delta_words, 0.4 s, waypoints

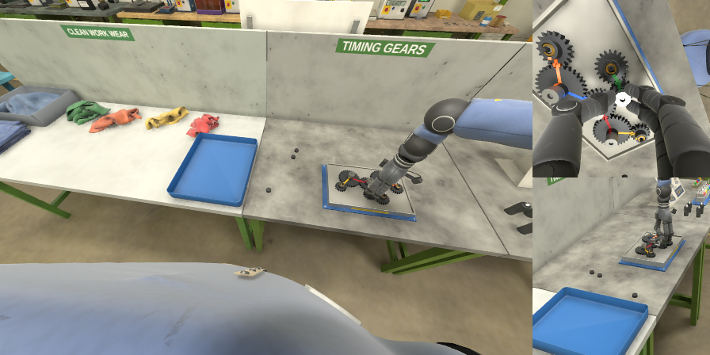R 456 641 397, -3 100 0, -71 -2 -70, 13, tips 0 -19 175, 15 14 177, -15 19 178. Base. Camera 718, 0 81 59, 100 1 0

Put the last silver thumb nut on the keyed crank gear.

R left 1 near 3 cw 44 close 13t500528486i500482493m500474488 B500500500
